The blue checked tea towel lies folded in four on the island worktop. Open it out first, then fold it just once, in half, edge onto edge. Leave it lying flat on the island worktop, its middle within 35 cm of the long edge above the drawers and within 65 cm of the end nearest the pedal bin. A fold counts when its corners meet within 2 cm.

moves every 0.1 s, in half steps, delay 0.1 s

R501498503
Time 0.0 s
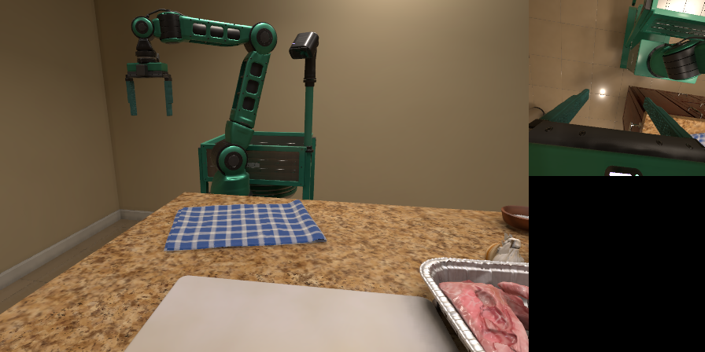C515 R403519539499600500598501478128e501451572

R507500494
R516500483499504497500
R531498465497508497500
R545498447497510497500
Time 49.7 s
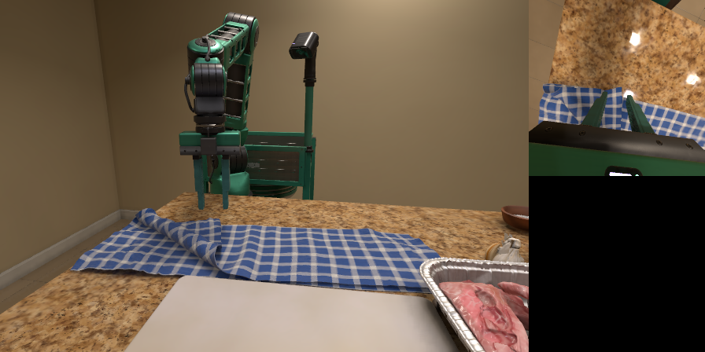C515 R469566424500600500600500507044e485454519

R475528498500482500500
R492524503
R499520504499500502500
R499514502
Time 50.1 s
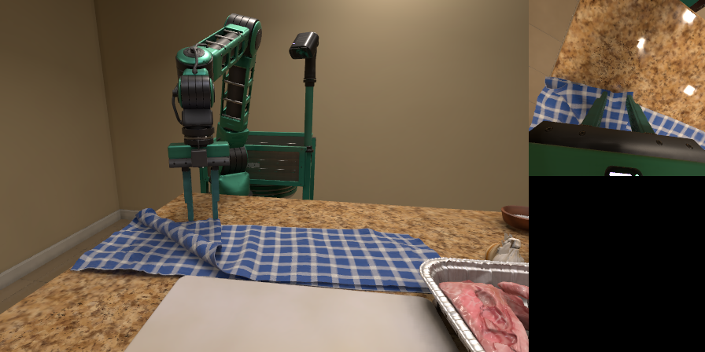C515 R465572424500600500599500515044e487456515

R502512501
R503512503
hold
hold
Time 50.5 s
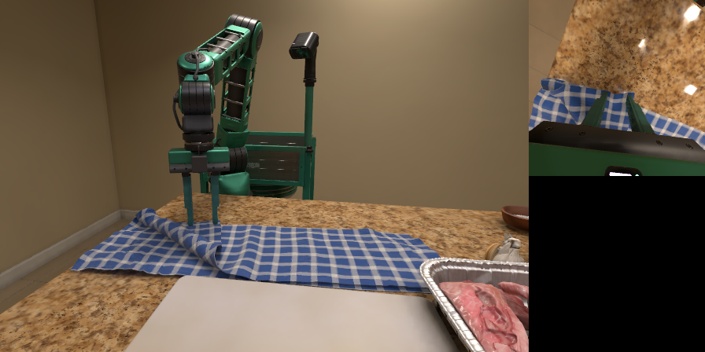C515 R465574424500600500599500515044e488456514

hold
R502504505500500500490
R501504507500500500490
R501504507500500500490
hold
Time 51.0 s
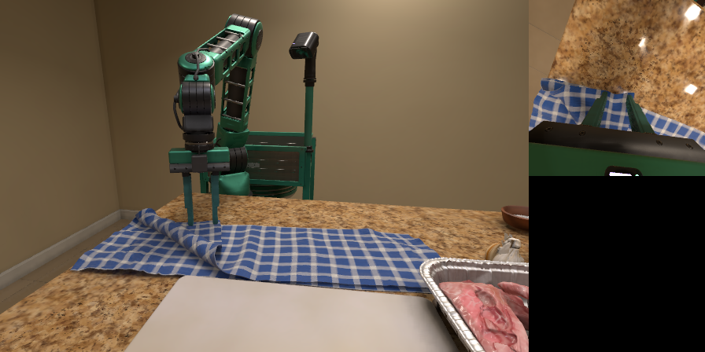C515 R465574424500600499599500515038e488456515

R502504505502500501490
R502504505502500501490
R502504505500500500490
R502504505501500498490
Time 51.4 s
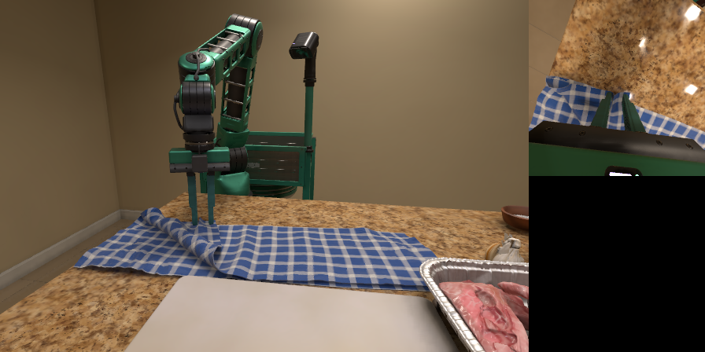C515 R465574424500600499599500514018e488456515

R502504505501500498491
R503504503502500501492
R503504503502500501495
hold
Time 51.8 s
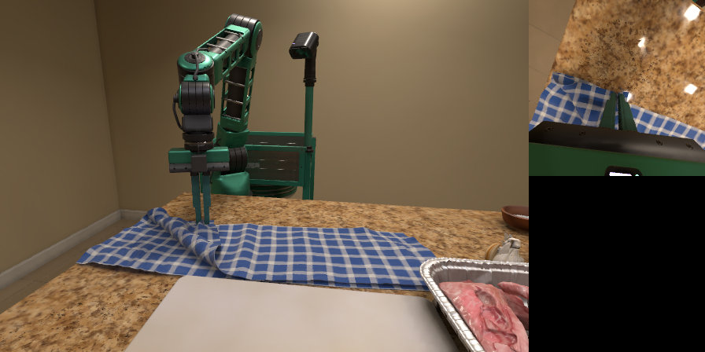C515 R465574424500600500599500514003e488456515

hold
R502504505
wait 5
R500490506
R494472509500498500500
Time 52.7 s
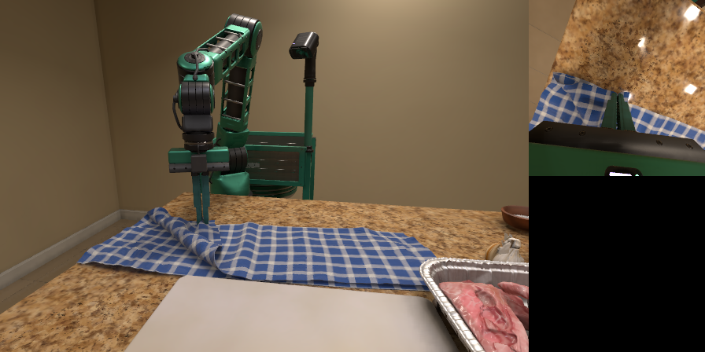C515 R465574424500600500599500514003e487455515

R487446510500496500500
R481424514500490500500
R472410521500476500500
R465408529500460500500
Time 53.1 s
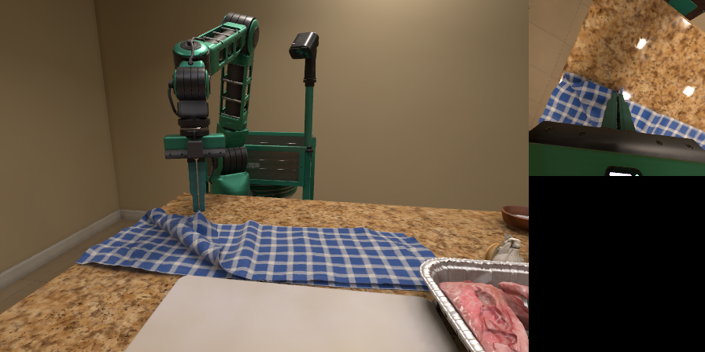C515 R462562426500600500598500520003e483452523

R459414544500450500500
R455422557499446502500
R454432572499446502500
R455442579500444500500
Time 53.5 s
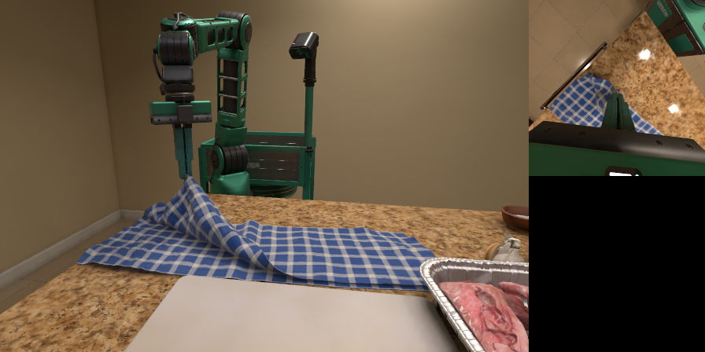C515 R452545436501600500584500554003e477448537

R466470579500450500500e469490546
R473500582499456502500e455492549
R482528583499458502500e452496543
R491552582499462504500e463500533
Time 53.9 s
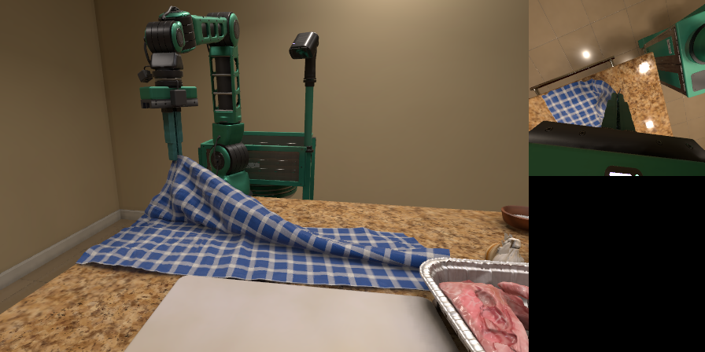C515 R444542450502600500560499580003e461446554

R493566581500468504500e479502520
R497576577501468503500
R499576571500470500500
R500572560500474500500
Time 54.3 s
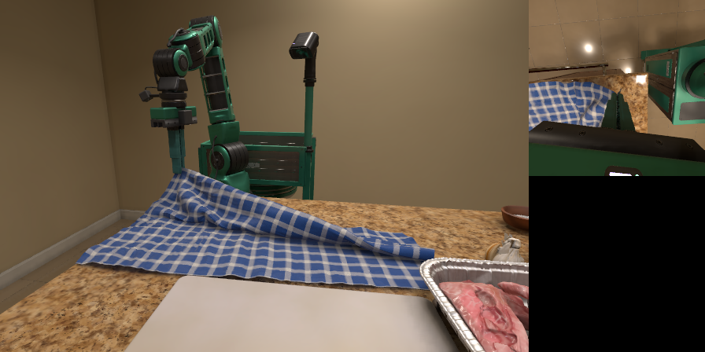C515 R443557466500600500538500592003e450447565

R501564546502480501500
R504552534502488501500
R505536519500494500500
R504526512
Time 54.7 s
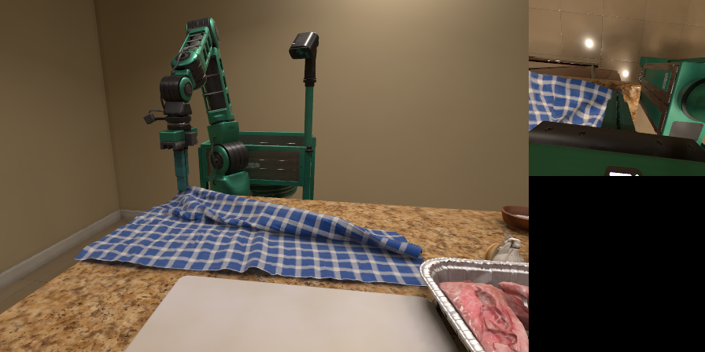C515 R443570474500600500526500596003e450447565

R503516508501498498500
hold
R502498505500500500500
hold
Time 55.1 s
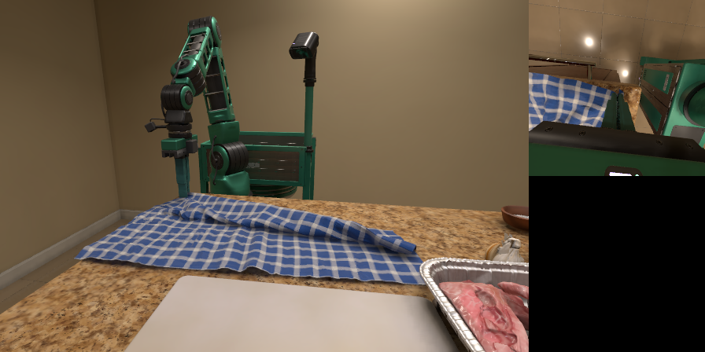C515 R443574474501600500525500597003e451447563

hold
R504498506500500500540
R503498508500500500540
R504496510500500500540
R505496515500500500540
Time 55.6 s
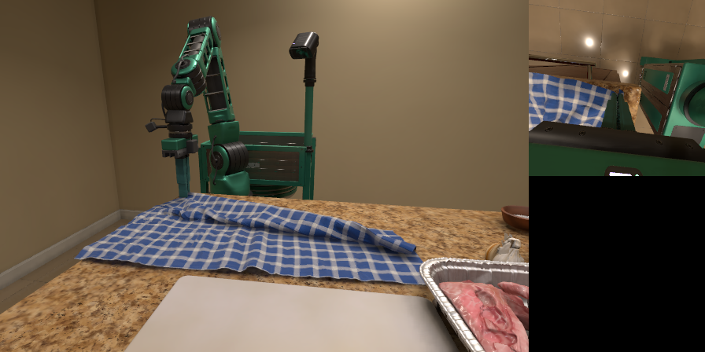C515 R443574475500600500525500597004e450447564

R505494519500500500527e518496477
R504484521e505498487
R507472520e503500493
R511456515e504498495
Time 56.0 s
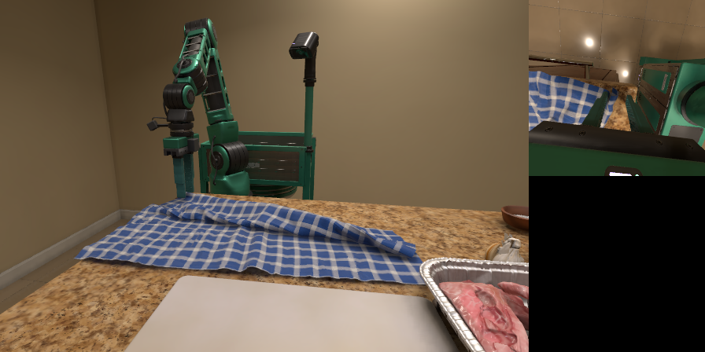C515 R443572477500600500526500597044e444449570

R519442507e507498492
R541440489500504500500
R563440472502506501500
R577444460502506501500
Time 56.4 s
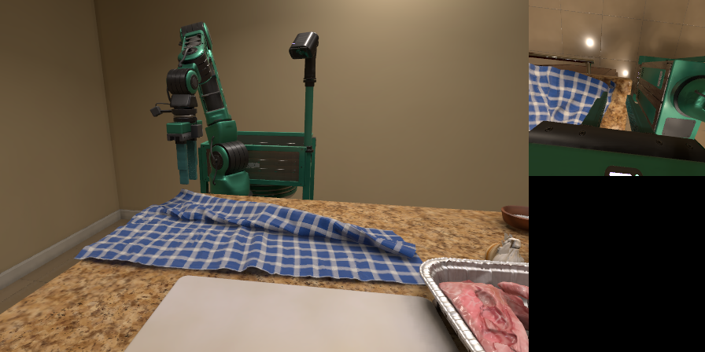C515 R450560476500600499528501596044e443449572

R579450459501506498500
R585468454501506498500
R589486450500508500500
R593496447500508500500
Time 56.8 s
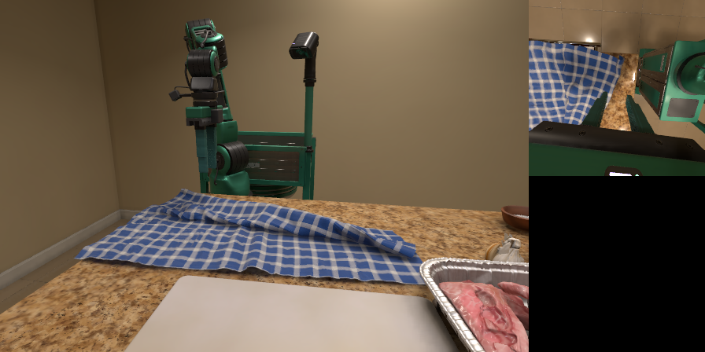C515 R467552466500600500532500595044e452447562

R590496448499508497500
R588496447499508497500
R588494447498508499500
R593496445498506499500
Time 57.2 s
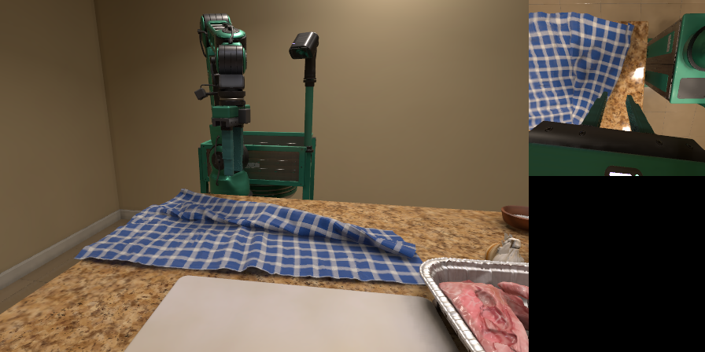C515 R486551453500600501538500593044e470446550

R591496446498506499500e621518419
R588496447499508497500e612526416
R589496445499508497500e594530411
R584496446498508499500
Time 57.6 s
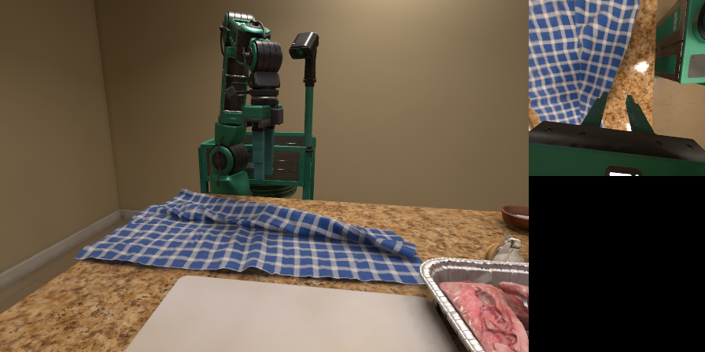C515 R506551441500600500543500590044e489449537

R589498445498508499500
R591496446499508497500
R587498444499508497500
R590496443499508497500
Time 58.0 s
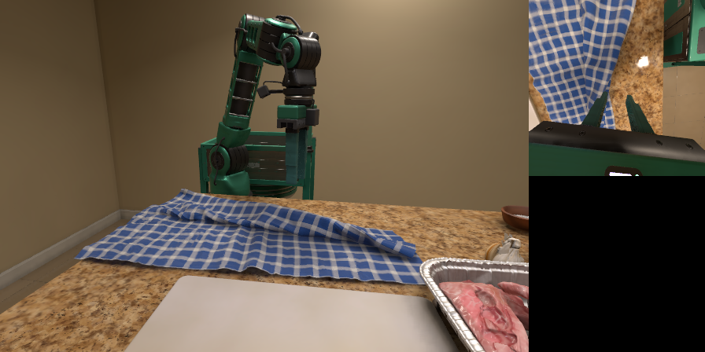C515 R525550428499600500548500588044e499455523

R591498444498506499500
R591496446498506499500
R591500446501508498500
R586512446
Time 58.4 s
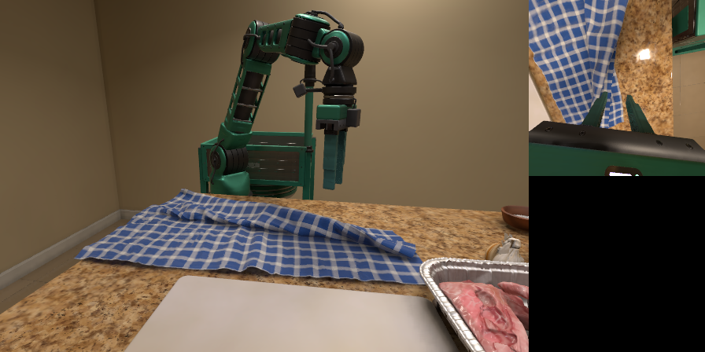C515 R544550416499600500552500585044e504465506

R584528447
R579532454498500499500
R566532460
R552524472
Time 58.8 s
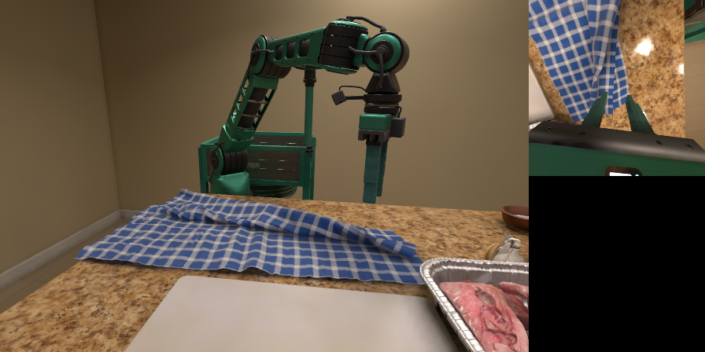C515 R561555404499600501554500584044e511478491

R533516481
R518506492
hold
hold
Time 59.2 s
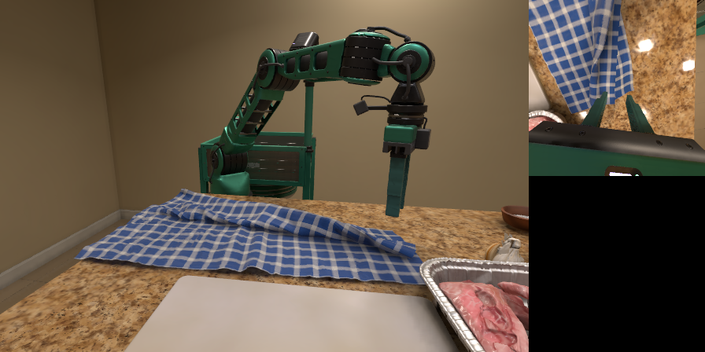C515 R567558400500600500554500584044e514483487

hold
R497506490500496500500
R495518474500492500500
R492534456500486500500
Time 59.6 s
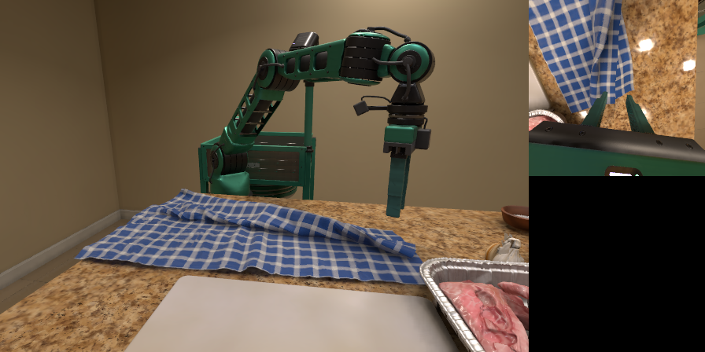C515 R567560398500600500552500585044e514485484

R491540453498484499500
R492548467500490500500
R499542491
R499532502
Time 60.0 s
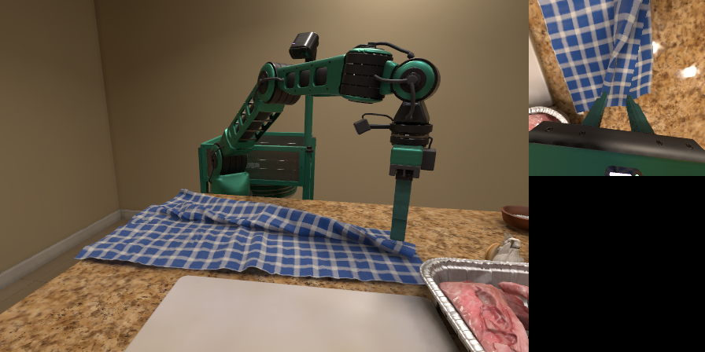C515 R566569390500600501545499589044e514493477

R500522504
R500518504
R500516504
hold
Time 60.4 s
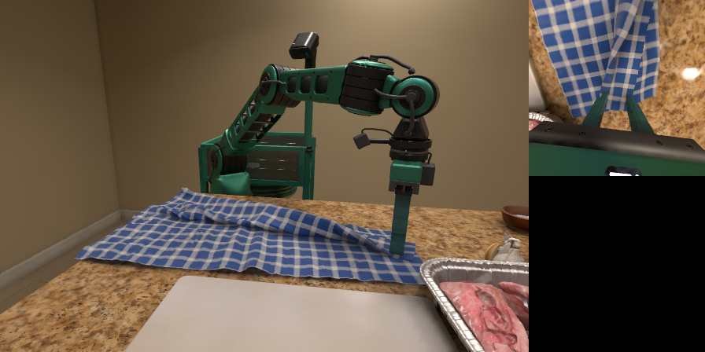C515 R566574390500600501545499589044e515493478

hold
R500506504
R500506504499500502490
R499506504499500502490
R498506506500500500490
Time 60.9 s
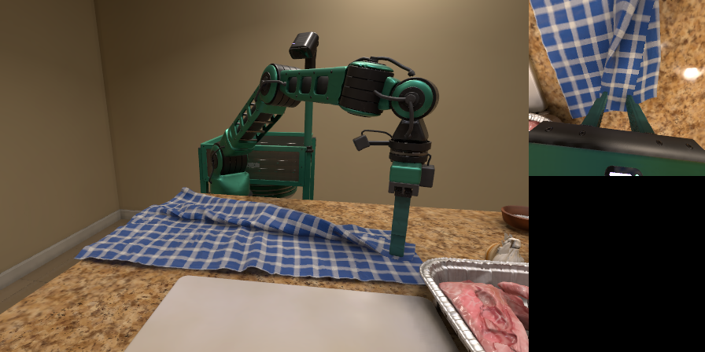C515 R566574390500600500545500589040e515493478

R498506506500500500490
R499506504499500502490
R499506504499500502490
R499506504500500500490
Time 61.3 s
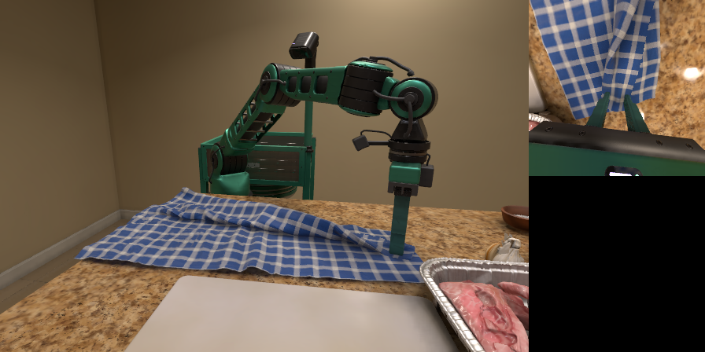C515 R565574390500600500545500589025e515493478

R499506504500500500490
R499506504499500502490
R498506506499500502490
hold
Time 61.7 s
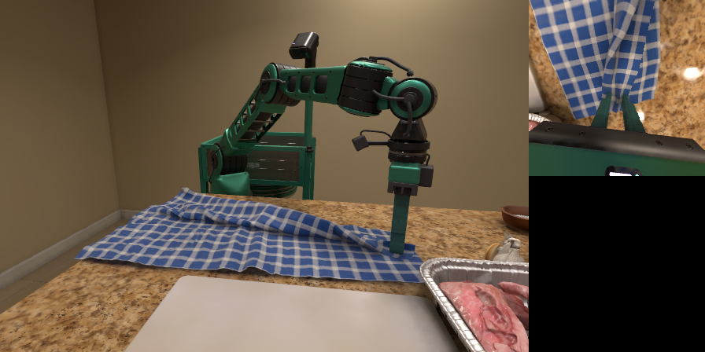C515 R565574390501600500545500589024e515492479

hold
hold
R499506504499500502492
R497506503499500502492
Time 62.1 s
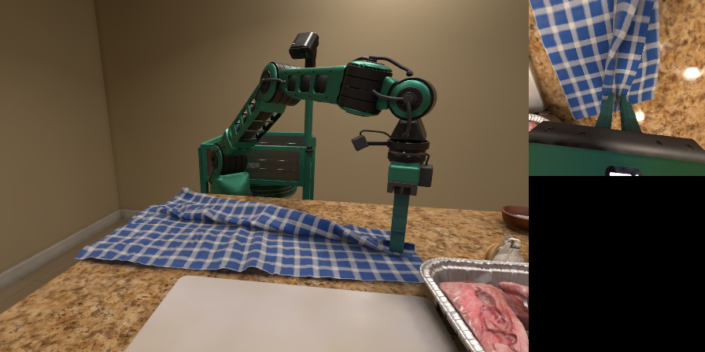C515 R565574390501600500545500589015e515492479

R497506503502500501492
hold
hold
R499506504499500502495
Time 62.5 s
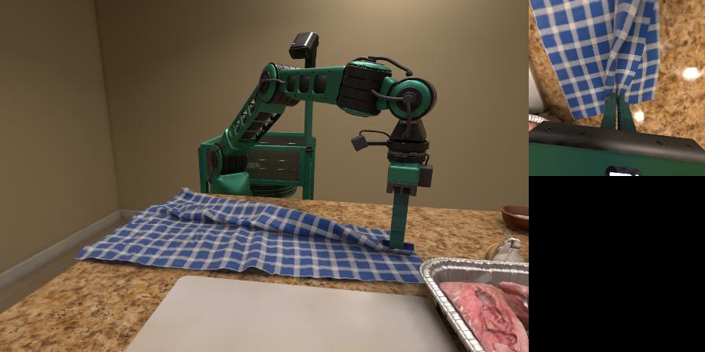C515 R565574390501600500545499589005e515493478

hold
hold
hold
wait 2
R500490506
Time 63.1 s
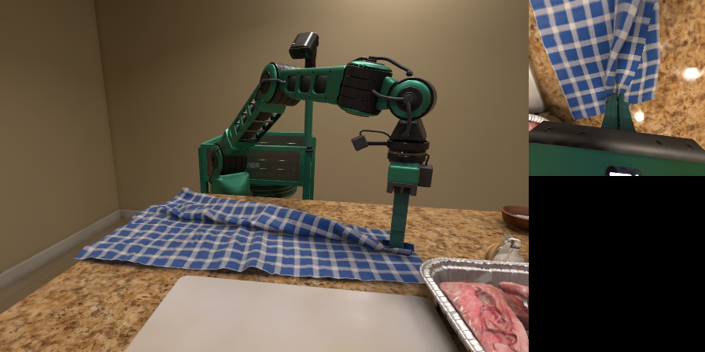C515 R565574390500600500545500589002e515492478

R499470508
R500438511
R501416518
R504406532500496500500
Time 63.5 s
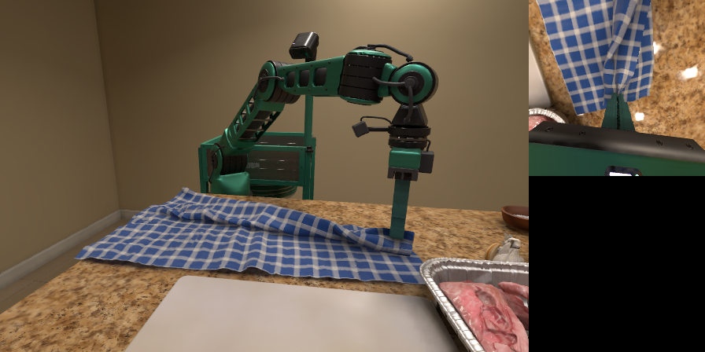C515 R565563391500600500545500589002e513490479

R508406549500494500500
R514412566500492500500
R520424579500488500500
R520428585500486500500
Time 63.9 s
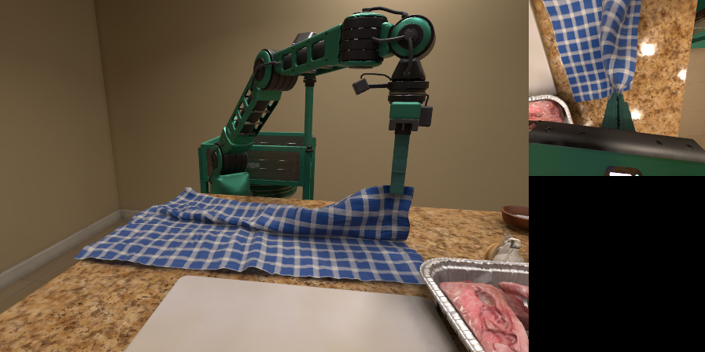C515 R568544404500600500539500592002e511480488

R521432586502486501500
R528450587502488501500
R536470592502488501500
R544504589500488500500
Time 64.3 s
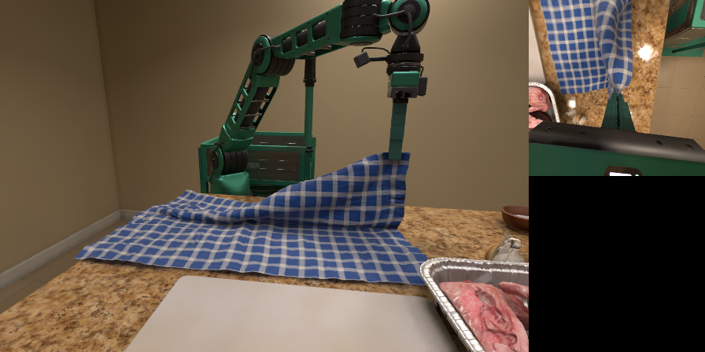C515 R574533422500600500531500595002e510470501

R553538584500490500500
R553556577500492500500
R552564575500492500500
R544572561500492500500
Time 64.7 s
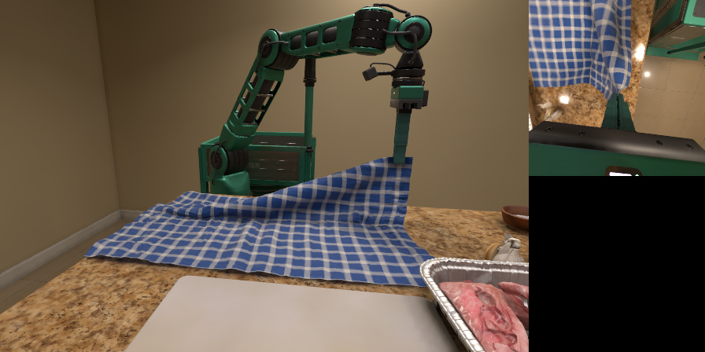C515 R584544438500600500524500597002e517466513

R542588547500492500500e552524510
R529592525500492500500
R522590509500494500500
R511574494
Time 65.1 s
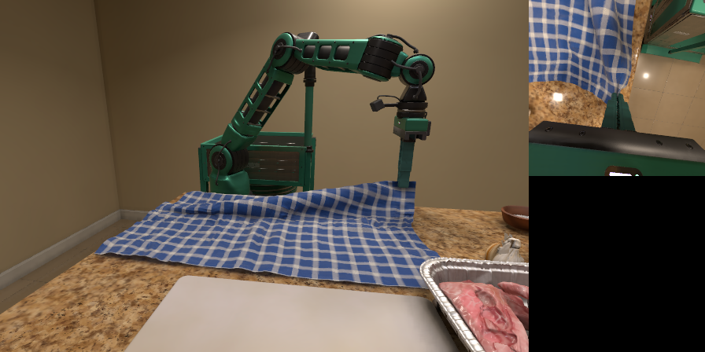C515 R592563444500600500519500598002e527470518

R505556487
R500538489
R499530497
R499516502
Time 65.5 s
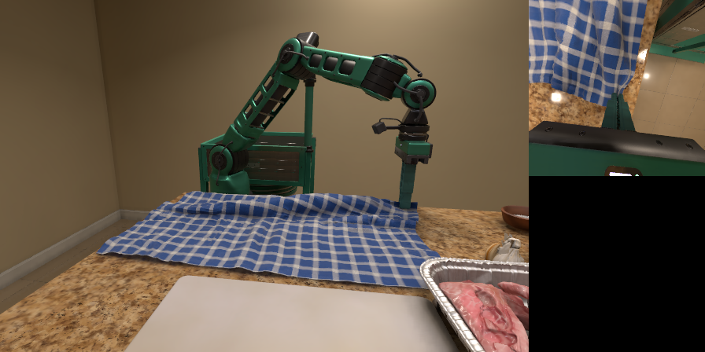C515 R592573442500600500519500598002e531473517

hold
hold
hold
hold
R502498505500500500540
